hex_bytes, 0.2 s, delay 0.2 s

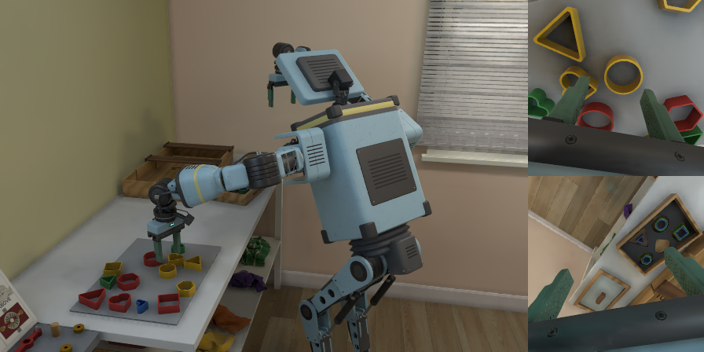R 79 430 2063, 0 100 0, -80 0 -60, 110. L -294 763 1369, 1 100 0, -60 0 -80, 62. Base. Camera 841, 0 35 94, 100 -1 0

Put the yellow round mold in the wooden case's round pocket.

8008008008008008000008048058198008008006F0800800800
